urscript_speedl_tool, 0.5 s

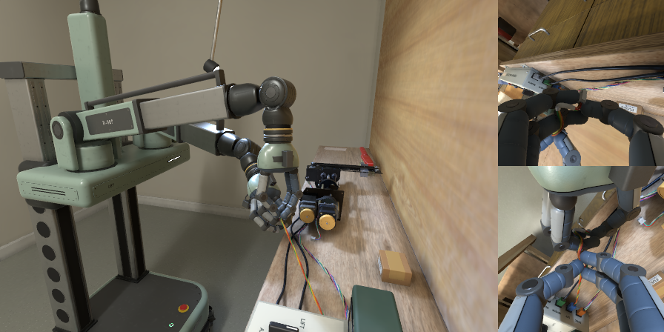R 62 254 545, 2 99 -13, 92 3 39, 0, tips 0 -5 143, 12 7 145, -12 7 146. L 70 304 564, 30 55 -78, 80 30 52, 0, tips 0 8 128, 12 -9 131, -12 1 128. Camera 1224, 0 27 96, 100 0 0

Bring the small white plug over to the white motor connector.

speedl(in_tool([0.000, 0.000, 0.000, 0.00, 0.00, 0.00]), a=5) # right
rq_move(209) # right
set_thumb([0.000, -0.006, 0.000]) # right
set_index([0.000, 0.013, 0.002]) # right
set_middle([0.000, 0.013, 0.001]) # right
speedl(in_tool([0.000, 0.000, 0.000, 0.00, 0.00, 0.00]), a=5) # left
rq_move(255) # left
set_thumb([0.000, 0.009, 0.007]) # left
set_index([0.000, -0.008, 0.006]) # left
set_middle([0.000, -0.007, 0.006]) # left
